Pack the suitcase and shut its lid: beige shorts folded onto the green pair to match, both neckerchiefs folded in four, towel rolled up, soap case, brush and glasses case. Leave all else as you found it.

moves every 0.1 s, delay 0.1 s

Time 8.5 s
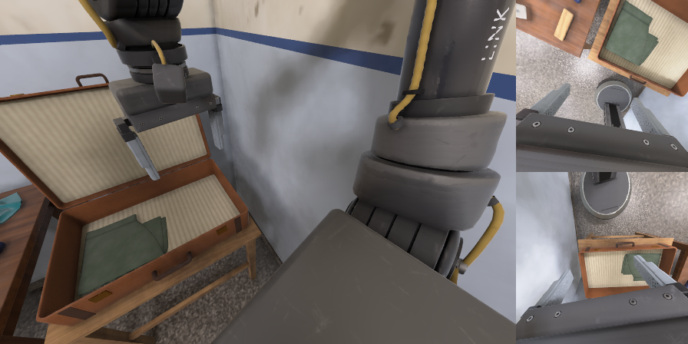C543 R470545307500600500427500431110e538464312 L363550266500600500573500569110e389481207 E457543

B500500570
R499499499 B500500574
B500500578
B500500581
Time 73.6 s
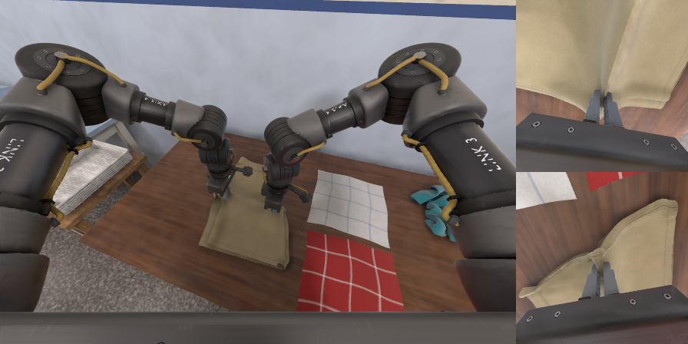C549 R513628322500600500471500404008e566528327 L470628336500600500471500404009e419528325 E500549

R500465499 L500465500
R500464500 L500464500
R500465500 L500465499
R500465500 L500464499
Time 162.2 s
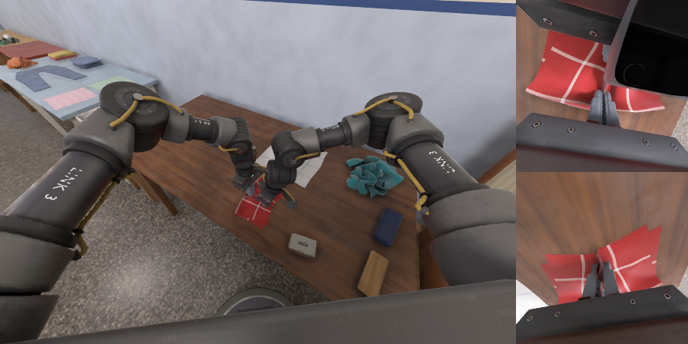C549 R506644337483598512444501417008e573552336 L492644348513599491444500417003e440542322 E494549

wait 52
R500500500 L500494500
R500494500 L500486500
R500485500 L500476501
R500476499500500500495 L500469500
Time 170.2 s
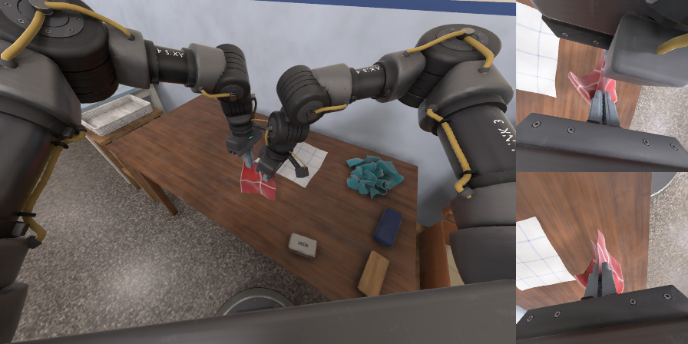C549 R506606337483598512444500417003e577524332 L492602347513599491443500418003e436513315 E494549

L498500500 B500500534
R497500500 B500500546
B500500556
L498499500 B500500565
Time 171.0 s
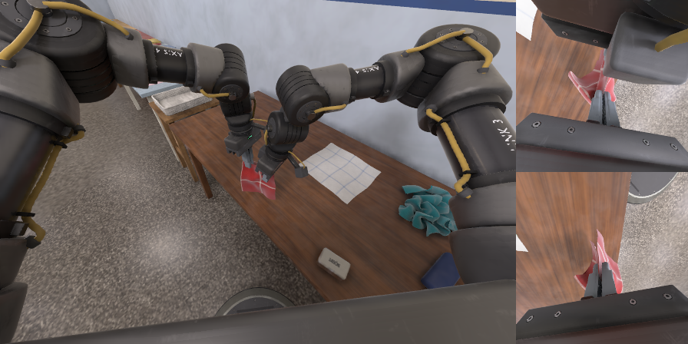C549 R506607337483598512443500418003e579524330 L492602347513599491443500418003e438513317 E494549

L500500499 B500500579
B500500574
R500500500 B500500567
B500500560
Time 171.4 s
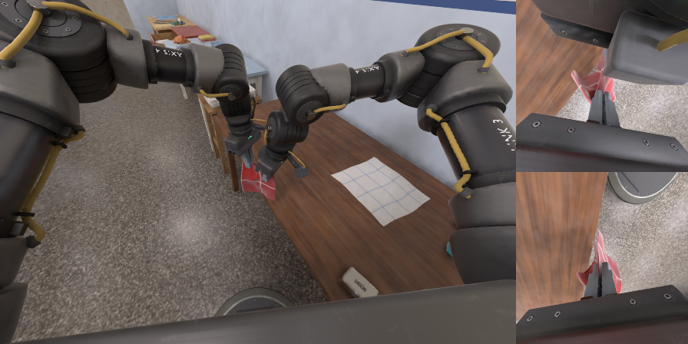C549 R506606337483598512443500418003e579524330 L492602347513599491443500418002e438513317 E494549

B500500549
B500500539
R502500499 L502500500 B500500526
B500500513
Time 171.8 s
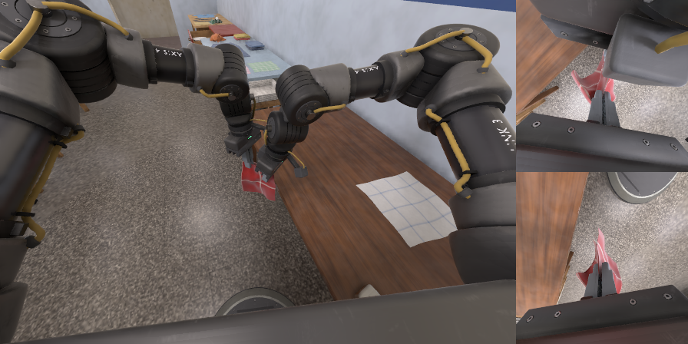C549 R506606337483598512443501418003e578524331 L492602347513599491443500418002e437513316 E494549

L503500500
R502500500
hold
hold
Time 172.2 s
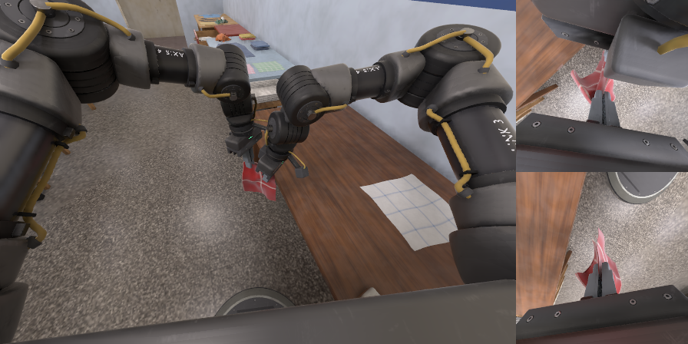C549 R506607337483598512443500418003e576524332 L492602347513599491443500418002e436513315 E494549

hold
hold
hold
B496500501
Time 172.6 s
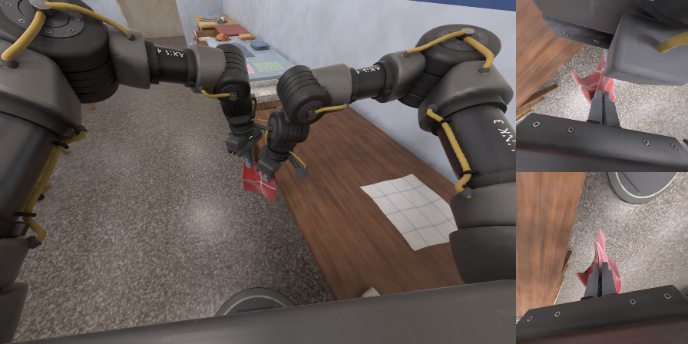C549 R506607337483598512443500418003e577524332 L492602347513599491443500418002e436513315 E494549

B489500503
B482500505
B475500507
B467500509
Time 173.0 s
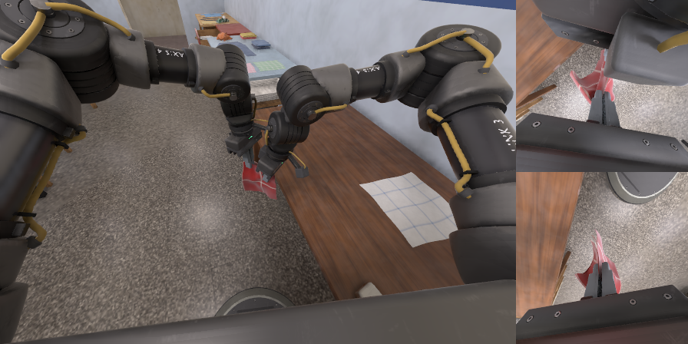C549 R506607337483598512443500418003e577524332 L492602347513599491443500418002e436513316 E494549

B460500511
B455499513
B449499514
B444499514
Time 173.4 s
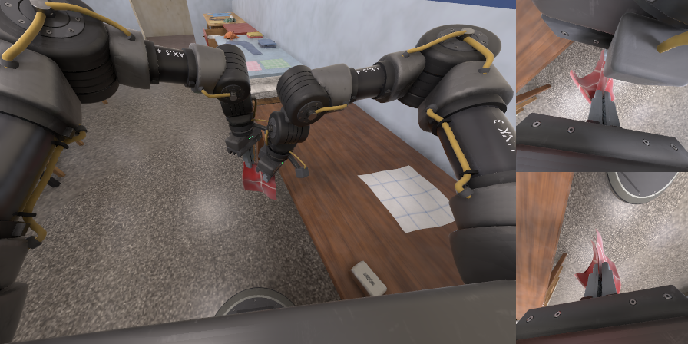C549 R506607337483598512443500418003e577524334 L492602347513599491443500418002e437513318 E494549

B438499514
B435499516
B431499517
B429499518
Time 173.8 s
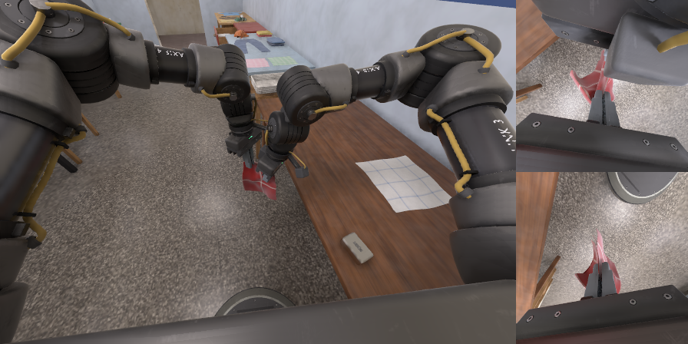C549 R506607337483598512443500418003e577524335 L492602348513599491443500418002e436513319 E494549

B425499519
B425499520
L500499499 B424498520
B424498520
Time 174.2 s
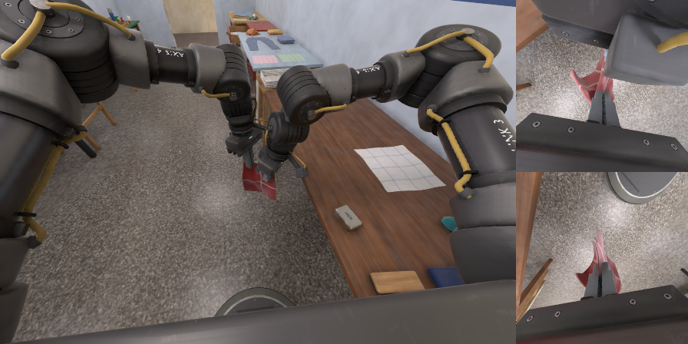C549 R506607337483598512443500418003e577524335 L492602348513599491443500418002e437513320 E494549

B425499518
L501500500 B427499517
B429499518
B432499518
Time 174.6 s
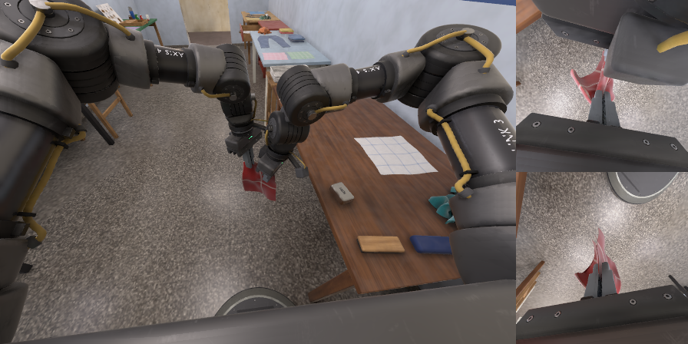C549 R506606337483598512443500418003e577524335 L492602348513599491443500418002e436513320 E494549

B436499517
B441499516
B446499514
B451499512
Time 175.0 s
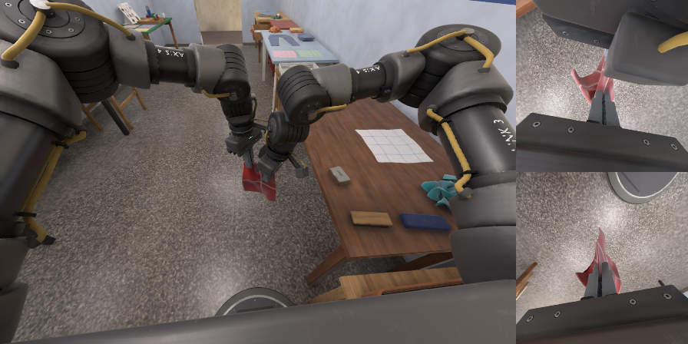C549 R506606337483598512443501418003e577524335 L492602348513599491443500418002e437513319 E494549

B457499511
B463499508
B470500506
B477500504
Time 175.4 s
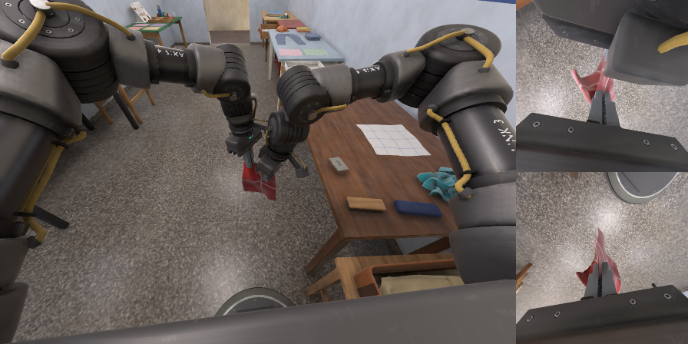C549 R506606337483598512443501418003e577524334 L492602348513599491443500418002e436513318 E494549

B485500504
B492500503
B498500500
B501500495
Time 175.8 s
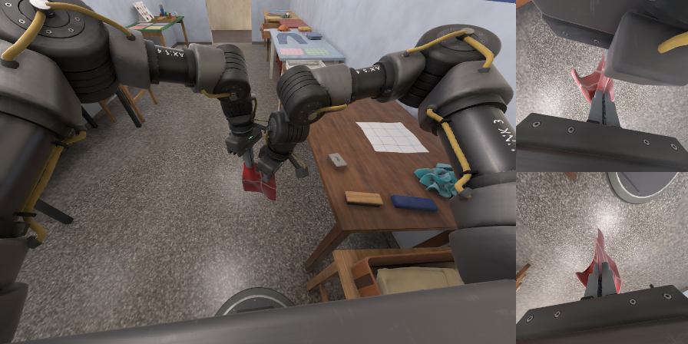C549 R506606337483598512443501418003e577524332 L492602348513599491443500418002e436513316 E494549

B501500488
B500500480
B500500472
R502499499 L502499499 B500500466
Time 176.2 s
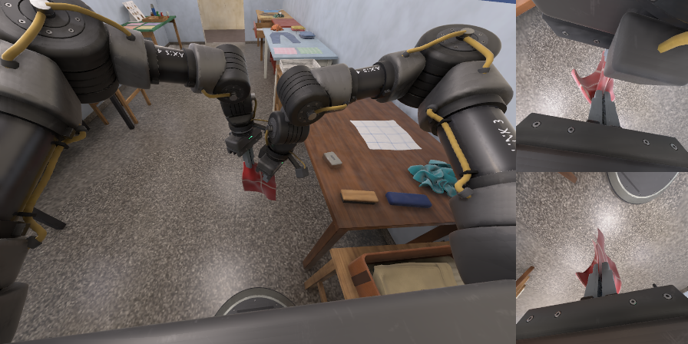C549 R506607337483598512443500418003e576524333 L492602347513599491443500418002e435513314 E494549

B500500460
B500500454
B500500448
B500500444
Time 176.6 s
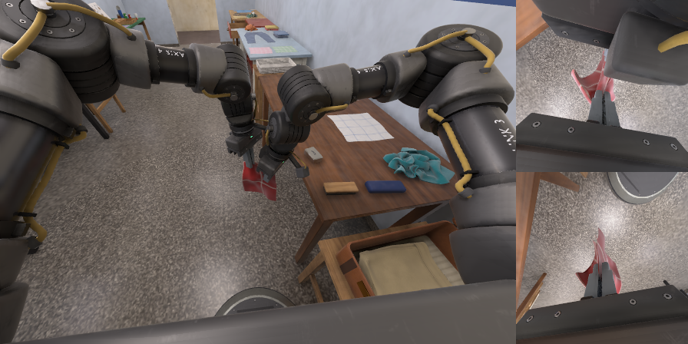C549 R507607337483598512443500418003e575524333 L493602347513599491443500418002e435513314 E494549

B500500438
B500500433
R501500500 L501500500 B500500430
B500500425
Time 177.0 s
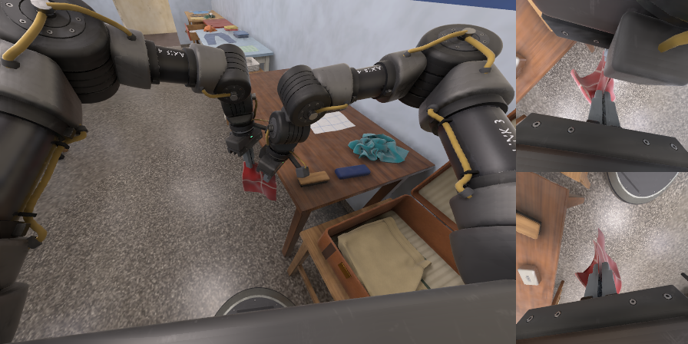C549 R507606337483598512444500417003e574524334 L493602347513599491443500418002e434513313 E494549

L501500499 B500500422
R500500499500501500500 B500500418
L501499499500501500500 B500500416
B500499414
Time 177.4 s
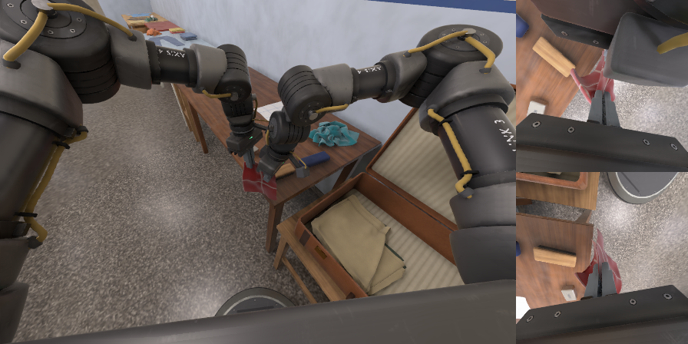C549 R507607337483598512443500418003e574524334 L493602347513599491444500417002e434513313 E494549

B500499413
B500499411
B500499411
B499499412
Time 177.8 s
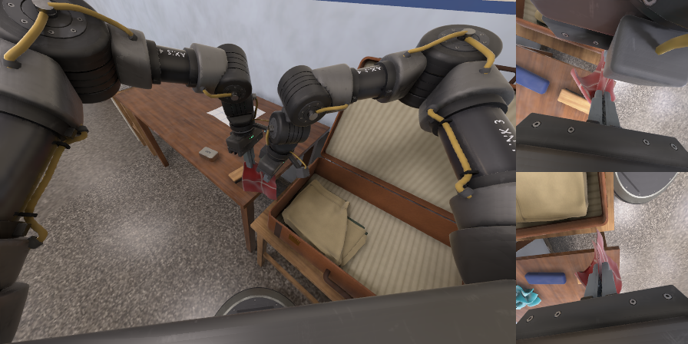C549 R507607337483598512443500418003e573524334 L493602347513599491443500418002e434513313 E494549

B499499411
B500499412
B500499415
R500500500 B500499416
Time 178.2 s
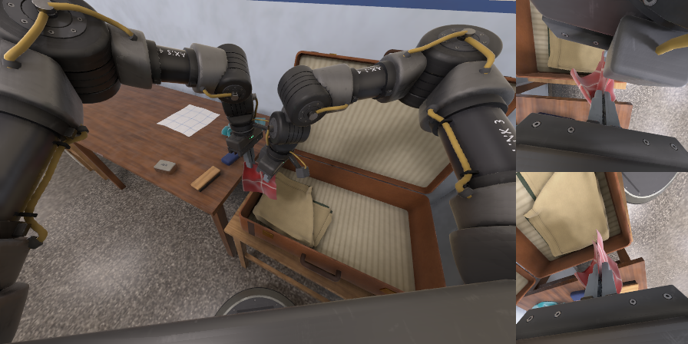C549 R507607337483598512443500418003e573524334 L493602347513599491443500418002e434513313 E494549

L499500500 B500499418
B500499423
B499499426
B499499429
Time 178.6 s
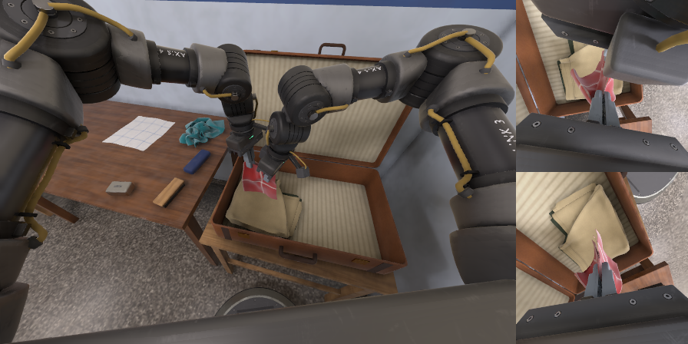C549 R507607337483598512443500418003e574524334 L493602347513599491443500418002e434513313 E494549

B499499434
B500499439
B500499445
R499500500 L499500500 B500499451
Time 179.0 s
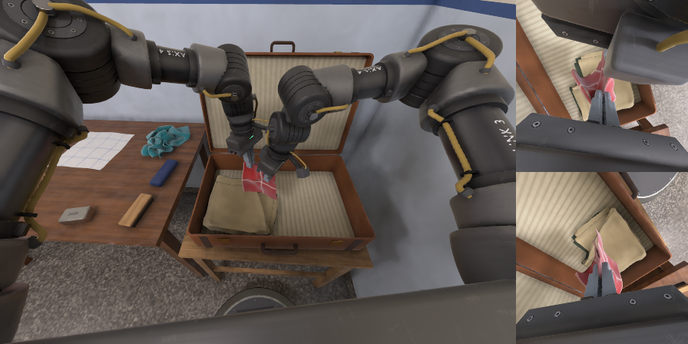C549 R507607337483598512443500418003e575524333 L493602348513599491443500418002e435513314 E494549

B499499457
B499499463
R499499499 B499499469
B500499475
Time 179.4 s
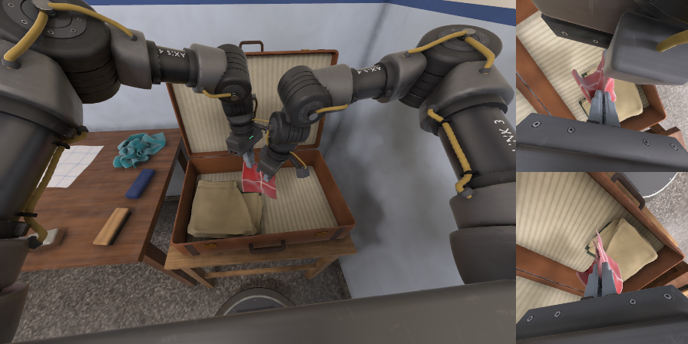C549 R507607337483598512443500418003e576524333 L493602348513599491443500418002e436513314 E494549

R499500500 L499500500 B500499482
B500499489
R498500500 L498500500 B499499495
hold
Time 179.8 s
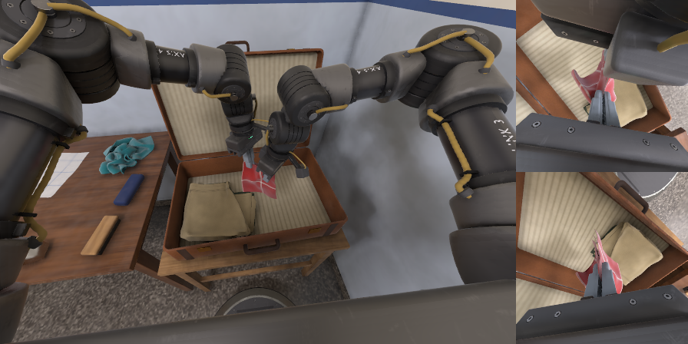C549 R507607337483598512443500418003e576524332 L493602347513599491443500418002e436513315 E494549

hold
hold
hold
hold
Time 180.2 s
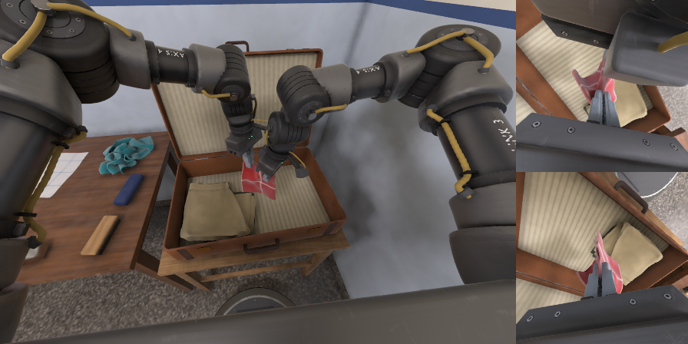C549 R506607337483598512443500418003e577524332 L492602348513599491443500418002e436513315 E494549

hold
B500500500
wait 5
R504502506501498500500 L502502504501497500500
R508505513502494499500 L505504509502494499500
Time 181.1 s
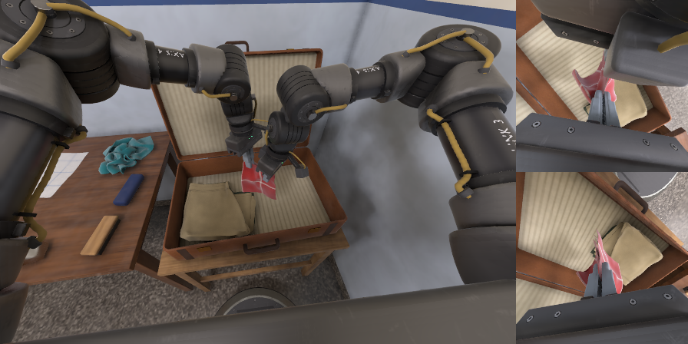C549 R506607337483598512443500418003e577524332 L493602348513599491443500418002e436513315 E494549

R513508521503491499500 L509508515503491498500
R515511527504489498500 L512511519505489498500
R516512530505488498500 L512512521505487498500
R515513530506487498500 L511512521505487498500
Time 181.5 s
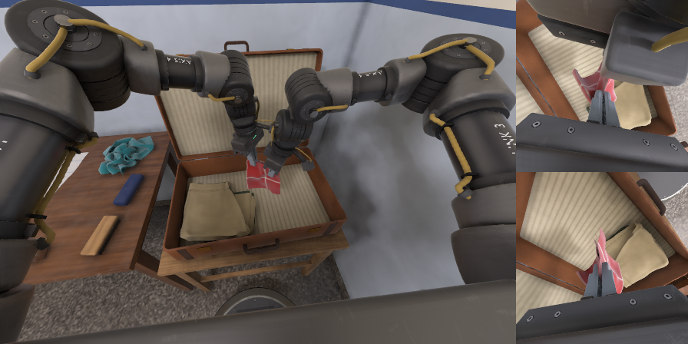C549 R511610346483598514455505411003e581527332 L496605354516599498455505411002e438517316 E494549

R514514529506487498500 L509513521505487498500
R512514529505487498500 L508514521506487498500
R510514529505487498500 L507515521506487498500
R508515529506487498500e502507501 L507516522506487498500
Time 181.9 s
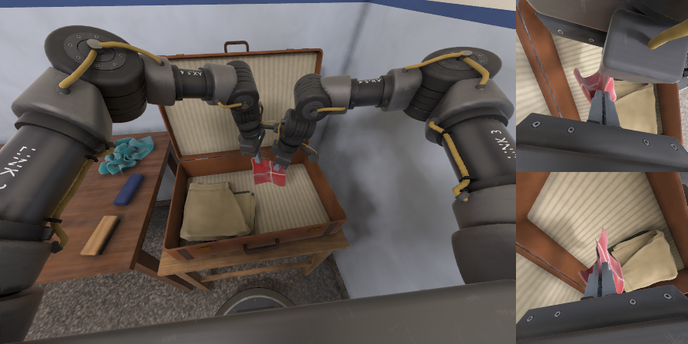C549 R517616358483597518472512405003e585531332 L500611363518598508472513405002e441523318 E494549

R507516528506488498500 L505516521506488498500
R505516529507489499500 L504516521506489499500
R504517528507491500500 L503517521507490499500
R504518529507491500500 L504518522507491500500
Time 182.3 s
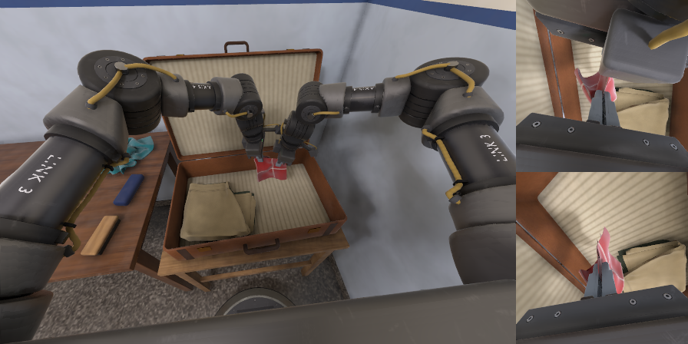C549 R519623370481596522489521403003e585535333 L502618371517597518488520403002e444530320 E494549

R503519529507491500500 L503519522507492500500
R502520528507491500500 L502520522507491500500
R501520527507492500500 L501521522507491500500
R500521528507492500500 L501521521507491500500
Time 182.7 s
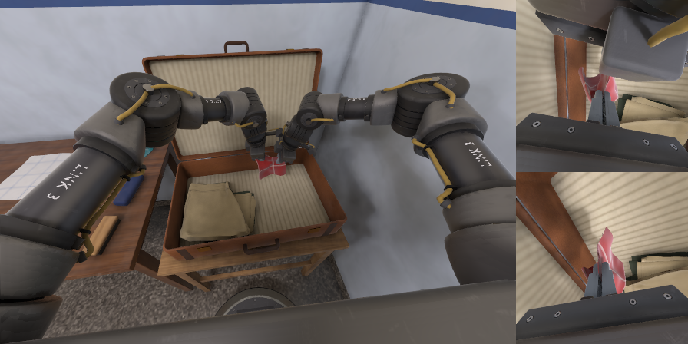C549 R520631382478593528501529404003e585542333 L503626380514595529501529404002e449538320 E494549

R499522528507492500500e493515502 L500522522507491500500
R498521527507492500500 L499522521507492500500
R497518521506493500500 L499518517506493500500
R497514516505495500500 L499514513505495500500
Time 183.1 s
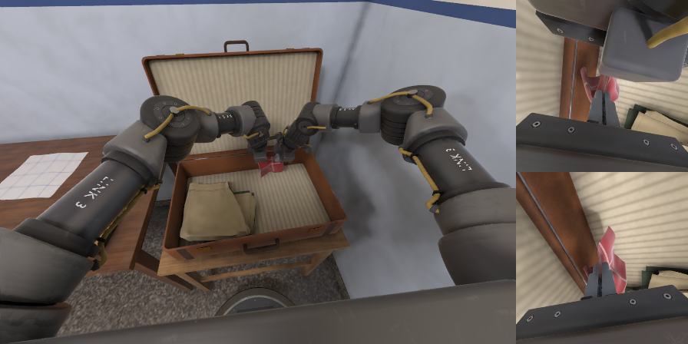C549 R520639393475591534512538408003e582548334 L503635389510592539512538408002e455548320 E494549

R498512509503497501500 L499512508503497500500
R499513505502499501500 L499513504502499500500
R499517503502500500500 L499517502502500500500
R499520502503500500500 L499520502503500500500
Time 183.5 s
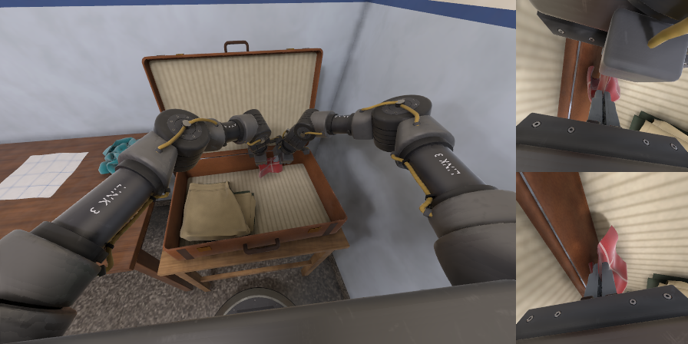C549 R519645397473589536515541410003e580553335 L502640392509590543515541410002e459554319 E494549

R499518499 L500519499503500500500e498519500
R501515495503500501500 L500515496e495515500
R502511488503500501500 L501512488502500501500e490508501
R503509480 L503509481503500501500
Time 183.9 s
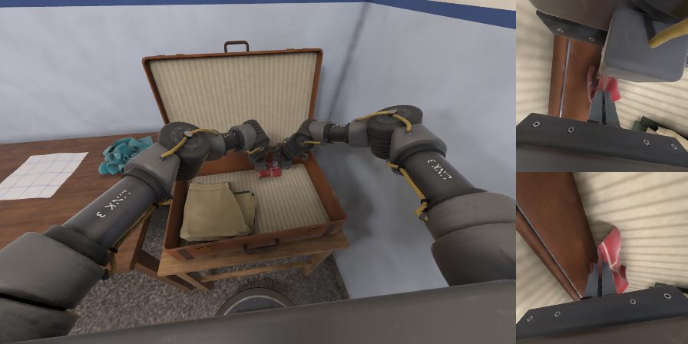C549 R519652396472587540515545412003e580559334 L502648391508589546515544412002e458561318 E494549

R503508478502500500500 L504508476503500500500
R503509478502500500500 L503509477502500500500
R503512480502500500500e510505497 L503511480501500500500
R503513481502500501500 L503513481501500500500
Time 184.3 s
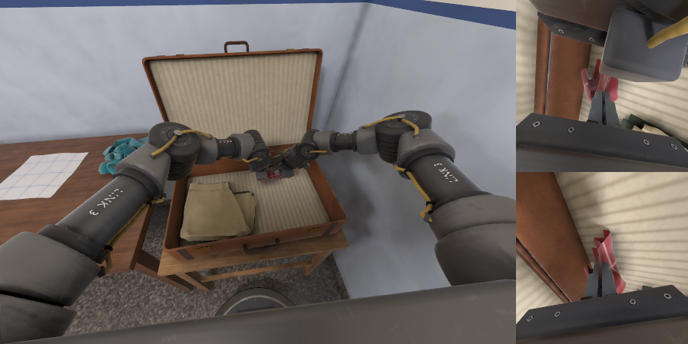C549 R521656387472586542514547413003e585561333 L504652383508587549514547413002e453561320 E494549

R503513483502500501500 L503513482502500500500
R503514483502500500500 L503514482502500500500
R502514484502499500500 L503515483502500501500
R502515484502500500500 L502515484502500501500
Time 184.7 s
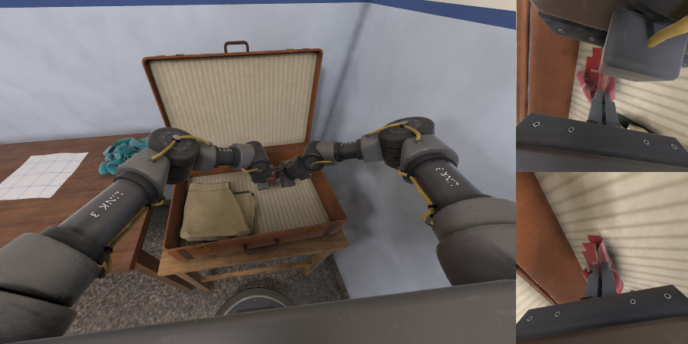C549 R522662380472585545514550414003e589564332 L505657375508586551514550414002e451565320 E494549

R503515485502500501500 L503516485502500500500
R503516486502500501500 L502516486502500500500e497517497
R502513489502500500500 L502513489e497516497
R501511491502500500500 L501510491501500500500
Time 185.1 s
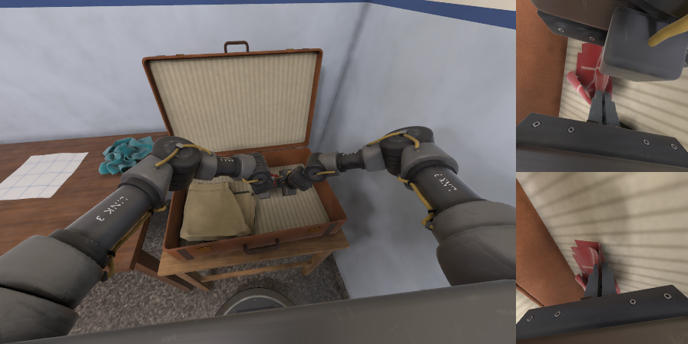C549 R523668375471583547514552416003e592569330 L506663369507584553514552416002e450570319 E494549

L501505495501500500500
hold
hold
hold
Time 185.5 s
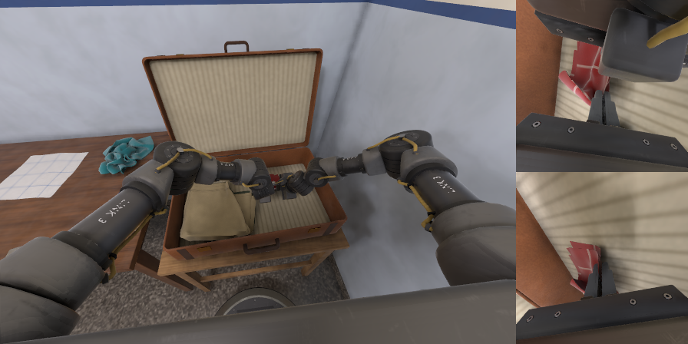C549 R523669373471582548514554417003e593572329 L506665368507584554514553416002e450573318 E494549

hold
R500501499
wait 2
R501498498498500499512 L500496498499500500512
R501495495498500499519 L501493496499500500520
R501493493497500500500e501490502 L501493494497500499500
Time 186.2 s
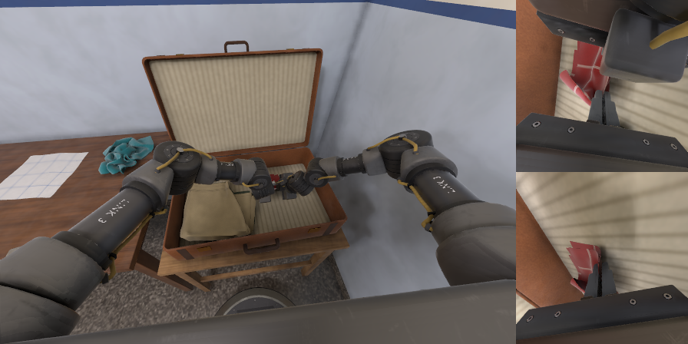C549 R523669373471583548514553416003e593571329 L506665367507584554514552416004e450572318 E494549

R502495491496500500500 L501496491496500499500
R502496491495500499500 L501497490496500499500
R502499489495500499500 L502498490496500500500
R501499489495500499500 L502499490495500500500
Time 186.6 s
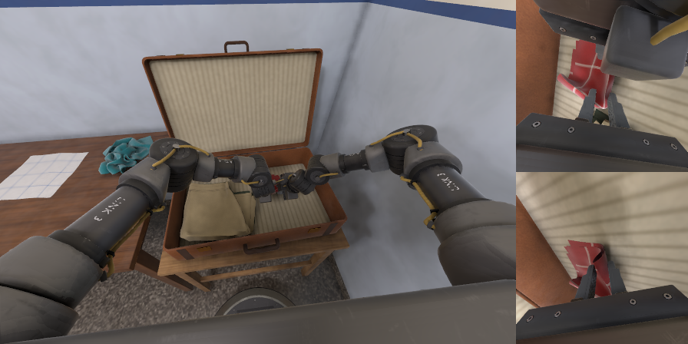C549 R524667369472586543514549414022e593568330 L507663364508586550514549414022e449571319 E494549

R502500489495500499500 L503499490495500499500
R502499489496500499500 L502499489495500499500
R501500488496500499503 L501500489495500499500
R501500487495500499500 L501500488496500499500
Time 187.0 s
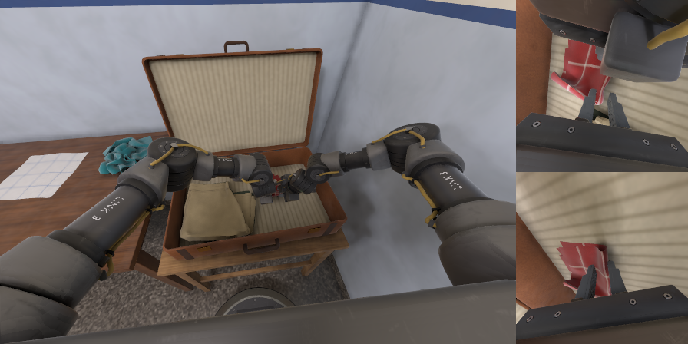C549 R525667365473588538515543411022e594567330 L508662360509589544515543411022e448570319 E494549

R501499487495500500500 L501499488496500500503
R502491490496500500500 L501490491496500500500
R501481491496500499503 L501480494495500499503
R501468491494500499500e501472504 L501467493494500499500e496475505
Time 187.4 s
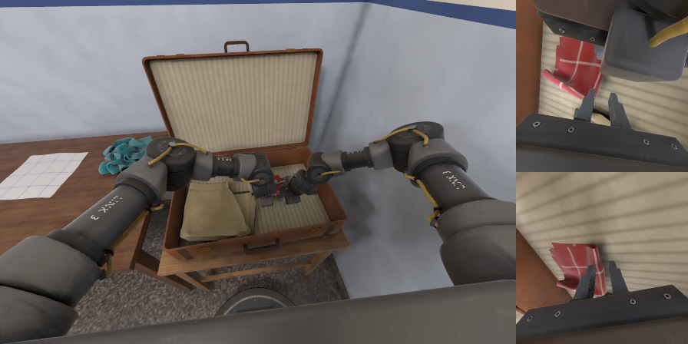C549 R526666360473591532515537408025e595565329 L508661356509592539515537408025e448570319 E494549

R501461489493499499500e502464504 L501460491493500499503e498471505
R502458489493498498500e502464503 L502457489493499499500e499471504
R503460490493497496505e500467501 L500462488492497500500e497475503
R506463493493494494500e497468501 L493467486491493501500e496475502
